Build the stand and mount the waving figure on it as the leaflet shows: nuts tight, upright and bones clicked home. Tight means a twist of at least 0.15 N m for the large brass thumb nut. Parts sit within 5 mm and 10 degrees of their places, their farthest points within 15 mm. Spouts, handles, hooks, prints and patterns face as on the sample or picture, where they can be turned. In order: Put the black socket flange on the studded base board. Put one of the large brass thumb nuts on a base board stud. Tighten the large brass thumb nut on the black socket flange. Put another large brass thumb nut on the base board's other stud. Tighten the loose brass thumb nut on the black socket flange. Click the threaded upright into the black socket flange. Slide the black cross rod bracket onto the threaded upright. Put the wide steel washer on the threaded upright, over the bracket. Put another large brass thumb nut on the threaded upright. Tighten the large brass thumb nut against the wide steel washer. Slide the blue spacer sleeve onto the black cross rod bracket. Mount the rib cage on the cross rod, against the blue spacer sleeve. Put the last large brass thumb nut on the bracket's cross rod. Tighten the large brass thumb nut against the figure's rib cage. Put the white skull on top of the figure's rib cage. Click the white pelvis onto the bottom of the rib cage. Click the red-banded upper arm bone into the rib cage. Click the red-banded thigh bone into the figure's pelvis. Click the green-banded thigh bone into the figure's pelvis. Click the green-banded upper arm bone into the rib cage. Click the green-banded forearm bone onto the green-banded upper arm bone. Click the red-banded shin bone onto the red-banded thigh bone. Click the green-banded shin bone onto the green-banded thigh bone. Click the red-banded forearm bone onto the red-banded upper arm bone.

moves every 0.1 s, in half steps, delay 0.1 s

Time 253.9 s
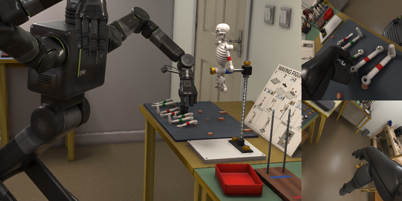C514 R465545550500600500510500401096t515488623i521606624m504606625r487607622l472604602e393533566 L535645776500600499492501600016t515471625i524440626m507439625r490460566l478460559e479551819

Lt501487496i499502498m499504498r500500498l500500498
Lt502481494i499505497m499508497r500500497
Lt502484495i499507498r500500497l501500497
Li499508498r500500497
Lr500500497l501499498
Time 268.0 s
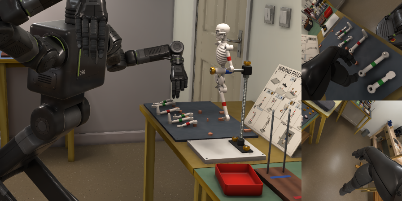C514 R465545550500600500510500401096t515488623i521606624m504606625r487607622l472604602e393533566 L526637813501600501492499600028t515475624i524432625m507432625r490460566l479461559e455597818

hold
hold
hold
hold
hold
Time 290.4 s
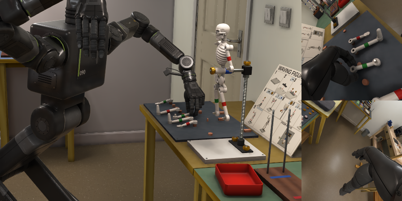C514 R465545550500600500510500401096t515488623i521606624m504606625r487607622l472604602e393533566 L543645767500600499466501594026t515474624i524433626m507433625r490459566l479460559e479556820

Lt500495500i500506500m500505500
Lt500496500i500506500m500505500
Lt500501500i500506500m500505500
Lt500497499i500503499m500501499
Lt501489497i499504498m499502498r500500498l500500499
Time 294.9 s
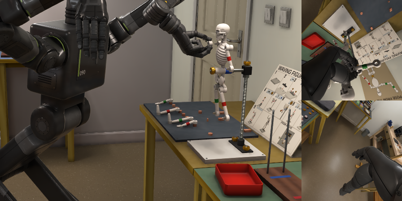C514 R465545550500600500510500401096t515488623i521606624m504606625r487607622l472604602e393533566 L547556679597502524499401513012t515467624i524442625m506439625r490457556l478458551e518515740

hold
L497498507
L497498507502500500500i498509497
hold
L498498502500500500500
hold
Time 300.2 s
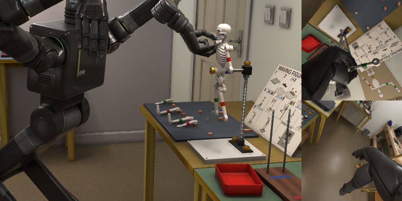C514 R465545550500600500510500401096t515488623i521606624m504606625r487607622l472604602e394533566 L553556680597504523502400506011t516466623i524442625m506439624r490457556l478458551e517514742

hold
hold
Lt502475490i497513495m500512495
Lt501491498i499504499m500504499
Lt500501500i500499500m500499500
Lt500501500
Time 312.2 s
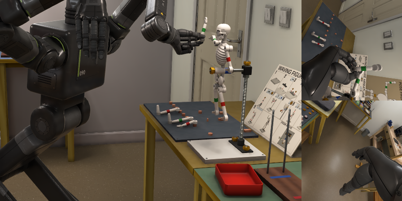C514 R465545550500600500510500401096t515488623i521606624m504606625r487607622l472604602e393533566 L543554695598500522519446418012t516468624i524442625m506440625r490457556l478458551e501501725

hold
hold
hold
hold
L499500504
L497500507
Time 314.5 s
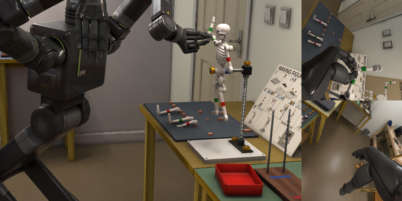C514 R465545550500600500510500401096t515488623i521606624m504606625r487607622l472604602e393533566 L548554697598501522519447418012t516468624i524441626m506440625r490457556l478458551e503502727

hold
hold
Lt501490497i499504498m500506497
Lt500498500i500501500m500501500
Lt500501500i500499500m500499500
Lt500501500i500498500m500499500
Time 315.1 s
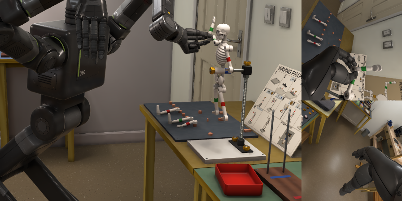C514 R465545550500600500510500401096t515488623i521606624m504606625r487607622l472604602e393533566 L548554697598501522519447418014t516469624i524441625m506439625r490457556l478458551e503502728

Lt500502500i500498500m500498500
Lt500502500i500497500m500498500
Lt500503500i500497500m500496500
Lt500502500i500497500
Li500496500r500501502l500500503
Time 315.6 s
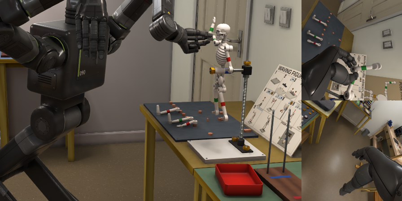C514 R465545550500600500510500401096t515488623i521606624m504606625r487607622l472604602e393533566 L548553697598501522519447418022t515473624i524437626m506435625r490457556l478458551e503502728

Lr500502506l501502505
L492500502t500502500i499496500m500498500r500501504l501503505
L479502498500502500500r500501506l501502504
L471508496496508499500t500503500i500497500m500496500r500501505l500500503
L474524495490520500500t500508500i500493500m500492500r500502503l500500502
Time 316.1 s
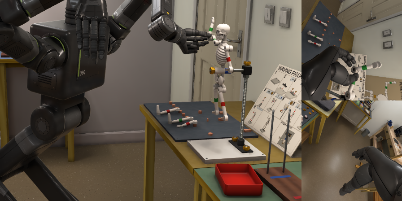C514 R465545550500600500510500401096t515488623i521606624m504606625r487607622l472604602e393533566 L546554697598501521518447417028t515474624i523432626m506432626r490459563l479461557e502501727

L489542496485532499500r500500502l500500502e505498521
L511560495481542496500r500500501e516508527
L534566495480546494500e529518530
L558562491481546490500e538530533
L573548488484544483500l501500500e553546544
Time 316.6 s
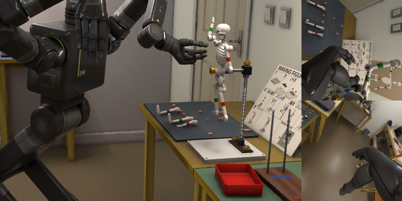C514 R465545550500600500510500401096t515488623i521606624m504606625r487607622l472604602e393533566 L548567693599498489490435425042t515482624i524425626m506425626r490460566l478461559e508504734

L581532488487544476500e564566558
L576516493491542467500e561570564
L562506501493538461500e552570560
L541502507494534456500e545572554
L521496514494532452500e535568550
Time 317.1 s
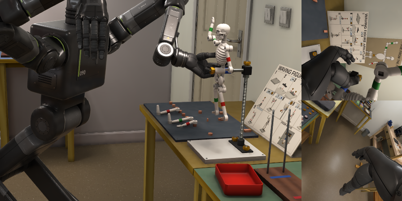C514 R465545550500600500510500401096t515488623i521606624m504606625r487607622l472604602e393533566 L566572689585471455448437442042t515482624i524425626m506425626r490460566l479461559e522522748

L502494518495528450500e535582556
L487490523497526447500e529594567
L474486532496524446500e518594582
L463480539497522447500e504582583
Re500500500 L455472538495520450500e490566584
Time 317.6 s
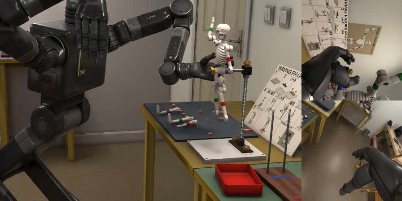C514 R465545550500600500510500401096t515488623i521606624m504606625r487607622l472604602e393534566 L563570693551438440414466462042t515482624i524425626m506425626r490460566l479461559e528543766

L455460538496520454500e479548580
L460462533500518461500t500495500i500505500m500505500e474530575
L472456522499516469500i500506500e472518559
L482458510499512478500t500495500i500506500m500506500e477516544
L495462495t500499500i500501500m500501500e487514523
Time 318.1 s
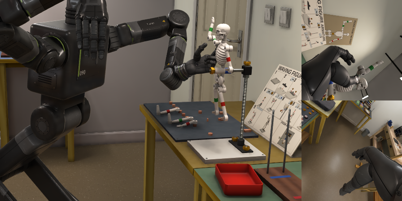C514 R465545550500600500510500401096t515488623i521606624m504606625r487607622l472604602e393534566 L552559701517425436403497477034t515478624i524430626m506429626r490460566l479461559e522551783

L501474487t500496499i500503499m500503499e496508509
L502488489t499500500i500501500m500501500e500510500
Lt500498500i500502500m500502500e500506500
L500498502500500498500t500493499i500504499m500504499r500500498l500500499
L498498502t500499500i500499500m500500499r500500501l500500501
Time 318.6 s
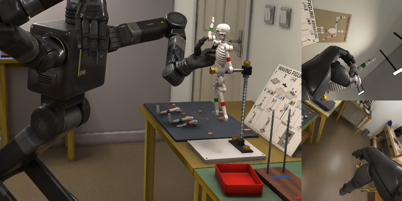C514 R465545550500600500510500401096t515488623i521606624m504606625r487607622l472604602e393533566 L552555699515424436402500478028t515475624i524432625m506432625r490460566l479461559e522553785

Li500499500m500499500r500500501l500500501
hold
Lt500502500i500499500m500499500
Lm500499500
Lt500496500i500505500m500504500e497510507
Lt500492500i500505500m500509500
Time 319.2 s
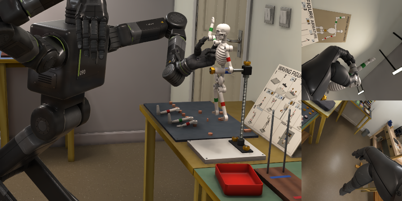C514 R465545550500600500510500401096t515488623i521606624m504606625r487607622l472604602e393533566 L552555699514424436402501478029t515475624i524431625m506431625r490460566l479461560e521553785

Lt500494500i500501500m500505500
L498496500t500501500i500502499m500501499
Lt501496499i499504499m500502498r500500499l500500499
Lt501491498i499506499m500505498r500500497l500500497
Lt501488497i499507499m499507498l501500497
Li499507498r500500497l501499497
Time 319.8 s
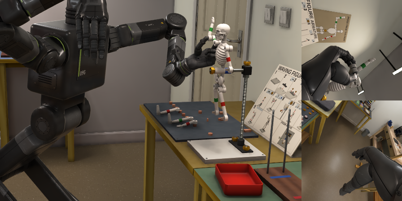C514 R465545550500600500510500401096t515488623i521606624m504606625r487607622l472604602e393534566 L552555699514424436402500478022t515471624i524434626m507434625r490460564l478461558e521554786

Lt501489497i499508498m500507498r500500497l501499497
Lm500507498r500500497
Lr500500497l500500498
Lr500499497l500500498
Ll500500498
Lr500499497l500499498
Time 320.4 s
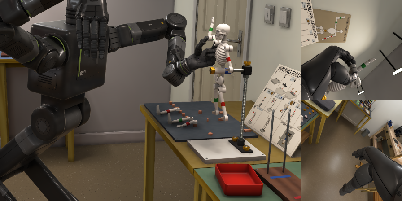C514 R465545550500600500510500401096t515488623i521606624m504606625r487607622l472604602e393534566 L552555699514424436402500478021t515470624i523435626m506435625r490459558l478459552e521554785

Ll500499498
Lr500499498
Lt501488497l500499499
Lr500498499
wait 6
L497496503509500502500e486504521
L497496503519500504500e473506543
L497496505524500505500e464514551
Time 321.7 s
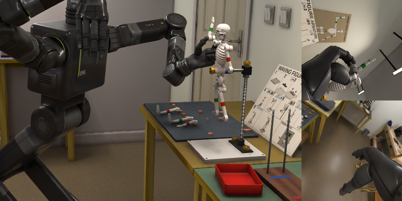C514 R465545550500600500510500401096t515488623i521606624m504606625r487607622l472604602e393533566 L552555699515427433402500478021t515470624i524435626m506435625r490457556l478458551e519554790

L497494503524500505500e462516551
L497494503524500505500
L497494503522502505500e462514541
L496496501515502503500
L496498501506500501500
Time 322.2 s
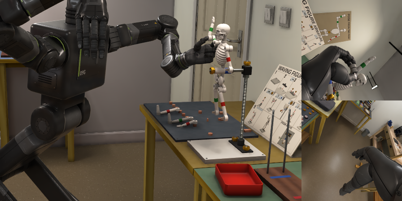C514 R465545550500600500510500401096t515488623i521606624m504606625r487607622l472604602e393534566 L552555699518442420402500478021t514470624i524435625m506434626r490457556l478458551e510558800

Lt502489497
hold
Lt502484495i499509498m499510496r499500501
Lt504471488i498516495m499517492l501501501
Lt506458478i497524491m499523488
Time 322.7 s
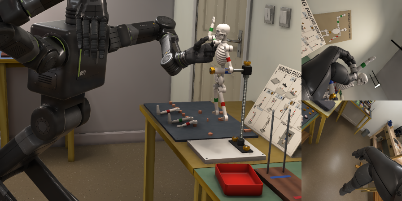C514 R465545550500600500510500401096t515488623i521606624m504606625r487607622l472604602e393534566 L552555699518443420402500478020t515470624i524435626m506434626r490457556l478458551e510558801

Lt506459478m499523488
Lt506459478i496525490m498524488r500500499
Ll500499499
L496496501
hold
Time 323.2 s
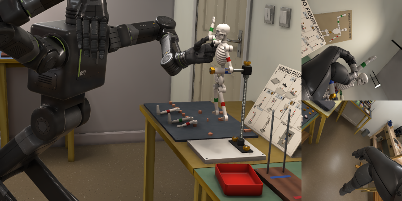C514 R465545550500600500510500401096t515488623i521606624m504606625r487607622l472604602e393534566 L552555699519444420402499478017t517468624i525436625m511436625r490457556l478458551e510558800

hold
L494494499t502477491i497512496m496512495
L493494495t501500500i500501500m501500500e503504497
L490494492t501500500i500501500m501500500e504508499
L490494490t500499500i500501500e505506497
L489494488t499499500e507504494
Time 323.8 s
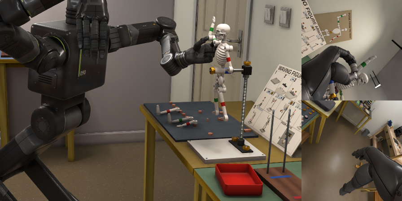C514 R466545550500600500510500401096t515488623i521606624m504606625r487607622l472604602e393534566 L552555698519444420403499478021t517469624i526433626m511433626r490457556l478458551e511559800

L489492486e507506494
L489492488i499505499m499505499
hold
Li499507499m499507499
Li498508498m499507498
Lt500499499m499508498
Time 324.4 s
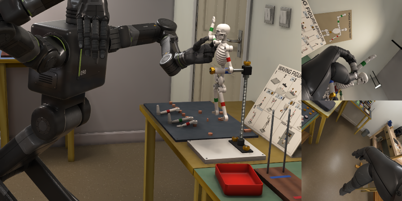C514 R466545550500600500510500401096t515488623i521606624m504606625r487607622l472604602e393533566 L552555698519443420403499477022t517469624i526433626m512433626r490457556l478458551e511560800

L487494488i498509498m498509498
L486494485i498509498m498509498
L484496483
L484496483i498510497m498510497
L484496483t500498499i497511497m497511497
Li497512497
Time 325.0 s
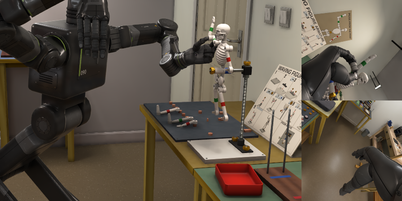C514 R466544551500600500510500401096t515488623i521606624m504606625r487607622l472604602e393534566 L551555697520443420403499476021t517469623i526432626m512432626r490457556l478458551e512560799

Lt500497499i497513497m497512496
Lm497513496
Lt500497499i497514496m497514495
Lt500496499i496515496m496514495
Lm496515495
Lt500495499i496516496
Li496516495m496516495
Lt500494499i496516495
L487494488t499497499i496513496m494512496r500503510l501503509
L495494497502504500500t499491498i497511497m494511496r500502505l501502505
L498494500t500496499i499505499m498505499r500500501l500500501
Lt502500500i501500500m502500500r500497496l500499496
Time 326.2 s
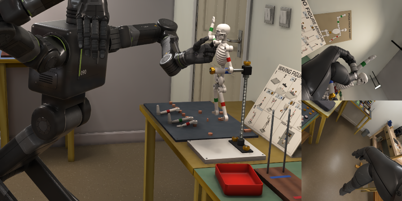C514 R465545550500600500510500401096t515488623i521606624m504606625r487607622l472604602e393534566 L552555698519443420403500477020t515469623i524434626m508434626r490459562l479460556e511560800

L497498497t502501500i501498500m502498500r500497497l500499497
Lt501502500i501498500m502498500r500498498
Lt501502500i500498500m502498500r500500498l500499499
Lt500503500i500497500m502498500l500499499
Lt499505500i499496499m499496499r500502502l500500501
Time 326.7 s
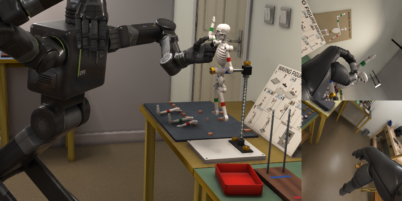C514 R465545550500600500510500401096t515488623i521606624m504606625r487607622l472604602e393533566 L551555697518444419402500478026t517471624i526430626m512430626r490457557l478459552e510560800

Lt499505501i498497499m497497499r500501503l501502504
Lt499504501i499499500m496499500r500502506l500501503
Lt499503501m496500500l501501504
L498504511t499504500i500499500m498499500r500501504l501501504
L495514524t499500500i499502500m499502500r500501503e478520521
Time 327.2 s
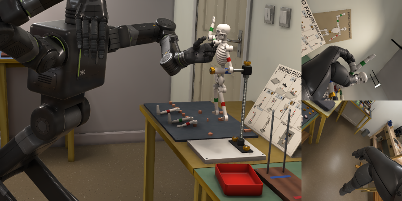C514 R465545550500600500510500401096t515488623i521606624m504606625r487607622l472604602e393533566 L551555697518444419402500478035t516478625i524427626m507427626r490459563l478460557e510560801

L495530534493498504500t500496499m499502499
L502544538479496509500t501486497i499507499m499507498r500500499l500500499
L515554540466492514500t500497500i500502500m500502500r500500501l500500501
L523560540459490519500t500490498i500506499m500506499r500500499l500500499
L530560545456488522500t499505501i500499500m500499501r500500501l500500501
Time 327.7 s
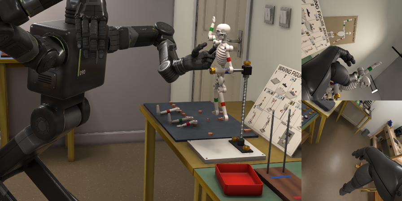C514 R465545550500600500510500401096t515488623i521606624m504606625r487607622l472604602e393533566 L553564707526433431404489475024t516471623i523432625m506431625r490460565l479461559e511567800

L535558550454488524500i500499500
L536554552453488529500e518520478
L534550552453486531500t500503501e515514482
L531546548455486530500
L529544549458486532500
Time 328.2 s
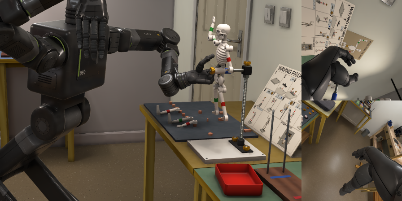C514 R465545550500600500510500401096t515488623i521606624m504606625r487607622l472604602e393534566 L563579721550421466414456476029t515475624i523431625m506431625r490460566l478461559e515572795

L527544547458484532500
L523542548456484532500
L520540545456484532500
L518538545456482532500
L513538542458480532500
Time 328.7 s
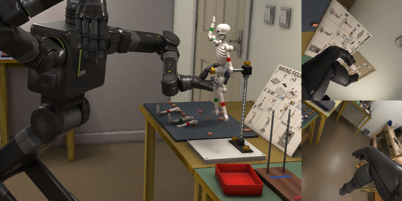C514 R465545550500600500510500401096t515488623i521606624m504606625r487607622l472604602e393533566 L570591734574433504434426489029t515475625i523431625m506431625r490460566l478461559e514574796

L509536541457478530500e497492505
L503534540457478530500
L500532539457478530500
L494532538455478530500
L492530537455476530500
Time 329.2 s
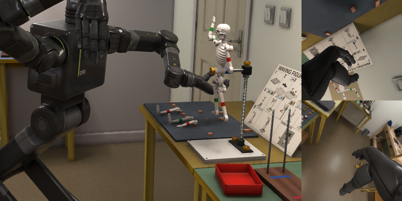C514 R465545550500600500510500401096t515488623i521606624m504606625r487607622l472604602e393533566 L572602746584464540457410510029t515475625i523431625m506431625r490460566l478461559e511573799

L488528537457476530500
L484528538457476530500
L478526538455476528500
L476524538455478528500
L472524539457478528500
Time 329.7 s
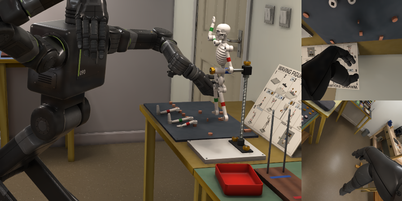C514 R465545550500600500510500401096t515488623i521606624m504606625r487607622l472604602e393533566 L568611757577507564476411539029t515475625i523431625m506431625r490460566l478461559e504569806

L468524540457478528500
L463524539455478526500
L460522540452476525500
L456522540454476524500
L453522539455478526500
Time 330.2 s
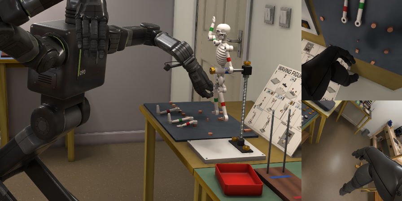C514 R465545550500600500510500401096t515488623i521606624m504606625r487607622l472604602e393533566 L558619767557550566484428568029t515475625i523431625m506431625r490460566l478461559e488564817

L453524539455478526500e421488534
L451524539454478524500
L451524539454476522500
L449526540454476522500
L451526537454478522500
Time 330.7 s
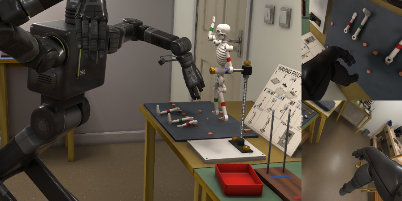C514 R465545550500600500510500401096t515488623i521606624m504606625r487607622l472604602e393533566 L545627777530583547481457588029t515475625i523431625m506431625r490460566l478461559e467561823

L453526537454478524500e435500510
L460524531456478522500
L465522528459478519500
L468522523465482516500
L475518518470486515500
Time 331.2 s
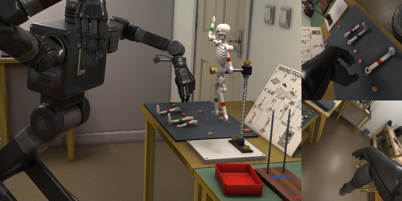C514 R465544550500600500510500401096t515488623i521606624m504606625r487607622l472604602e393533566 L533634785507599514468489594029t515475625i523431625m506431625r490460566l478461559e454562825

L484520512478490511500
L491524506487494507500
L497520503
L500510500
hold
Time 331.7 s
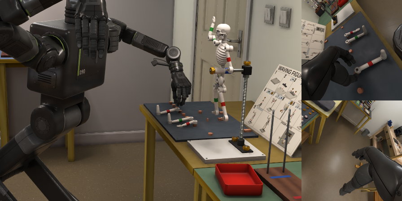C514 R465544550500600500510500401096t515488623i521606624m504606625r487607622l472604602e393533566 L529639787500600501462499593029t515475625i523431625m506431625r490460566l478461559e454563825

hold
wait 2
L502498498
L503498495
L503498493
hold
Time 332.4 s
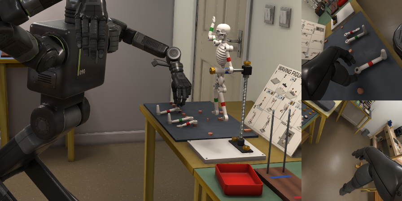C514 R465544550500600500510500401096t515488623i521606624m504606625r487607622l472604602e393533566 L529639786500600501462499593029t515475625i523431625m506431625r490460566l478461559e454563825

hold
hold
L500512500
L500524500t500498500i500501500m500502500
L500528500t501495499m500502499
L502524500t500499500m500501500
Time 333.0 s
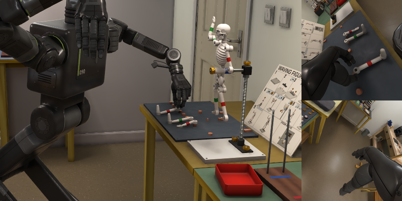C514 R465544550500600500510500401096t515488623i521606624m504606625r487607622l472604602e393533566 L529643786499600501463499593027t515474624i523432625m506432625r490460566l478461559e455564825

L502514498
hold
hold
L500498500t500497500i500502500m500503500
Lt500495500i500504500m500505500
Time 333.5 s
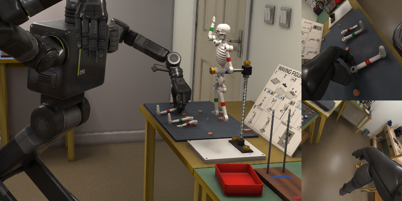C514 R465544550500600500510500401096t515488623i521606624m504606625r487607622l472604602e393533566 L529645786500600501463499593026t515473624i523432625m506432625r490460566l478461559e456564825

Lt500495500m500505500
Lt500495500i500504500m500505500
Lt500495500i500504500m500505500
Lt500501500i500504500m500500499
Lt500498499i501500500m500502499
